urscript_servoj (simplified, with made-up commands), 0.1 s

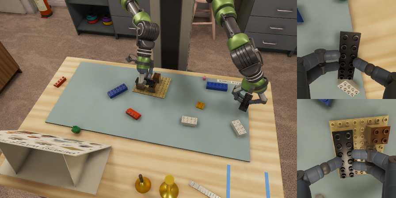R joints -36 -5 91 -30 -57 -129, 431 -24 69, 1 0 -100, -100 8 -1, 15, tips 0 -15 128, 12 16 130, -12 16 130. L joints 21 0 84 -35 -60 -118, 451 420 53, 0 0 -100, 31 95 0, 21, tips 0 19 129, 12 -19 131, -12 -19 131. Torso joints 728. Base. Camera 1065 198 816, -57 -20 -80, -24 97 -6
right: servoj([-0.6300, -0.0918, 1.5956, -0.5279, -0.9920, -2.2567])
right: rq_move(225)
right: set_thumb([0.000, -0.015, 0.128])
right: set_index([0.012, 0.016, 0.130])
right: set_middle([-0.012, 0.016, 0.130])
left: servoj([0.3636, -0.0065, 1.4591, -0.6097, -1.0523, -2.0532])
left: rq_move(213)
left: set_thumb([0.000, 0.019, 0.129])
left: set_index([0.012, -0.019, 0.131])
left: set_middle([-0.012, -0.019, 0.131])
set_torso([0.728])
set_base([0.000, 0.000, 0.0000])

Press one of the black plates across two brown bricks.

right: rq_move(255)
right: set_thumb([0.000, -0.011, 0.126])
right: set_index([0.012, 0.012, 0.128])
right: set_middle([-0.012, 0.012, 0.128])
left: rq_move(242)
left: set_thumb([0.000, 0.012, 0.126])
left: set_index([0.012, -0.014, 0.129])
left: set_middle([-0.012, -0.014, 0.129])
set_base([0.000, 0.000, -0.0001])
